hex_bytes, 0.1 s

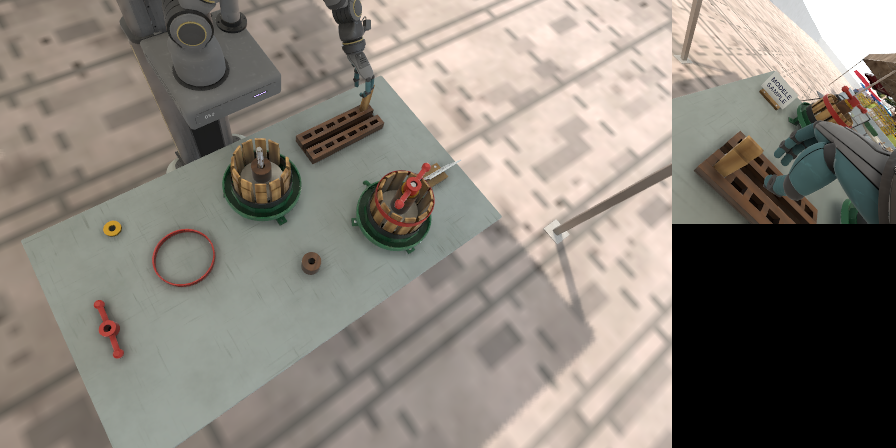R 189 869 808, 0 100 -1, 56 0 -83, 23, tips 13 22 104, 20 57 105, 5 57 105. Base. Camera 1775, 12 92 38, 99 -13 0

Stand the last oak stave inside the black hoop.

8687FF878800800800C287FD8257FA8007D68038007D9800800800800
